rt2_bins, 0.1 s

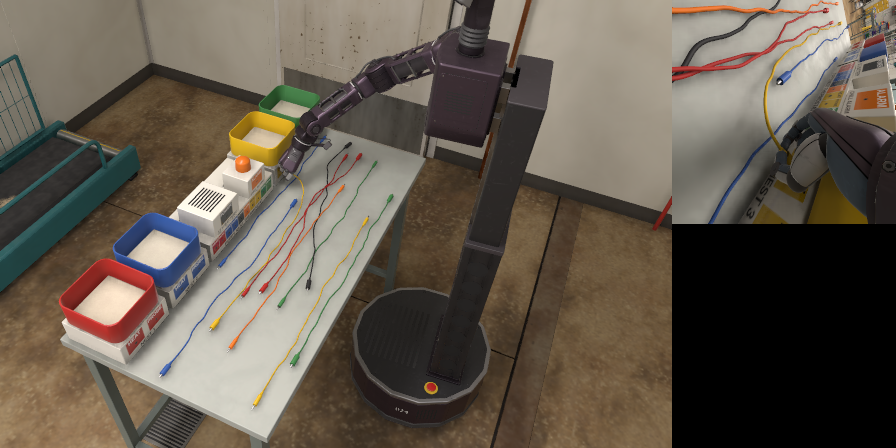R 548 -53 28, 36 -26 -90, 10 96 -24, 0, tips 16 31 89, 17 45 91, 5 37 54, -8 35 49, -17 33 44. Base. Camera -39 1313 1262, 21 -68 -70, -94 -33 4

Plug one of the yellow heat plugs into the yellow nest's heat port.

0 128 128 128 128 128 128 255 128 125 130 128 131 130 128 127 129 128 128 129 128 127 130 128 128 128
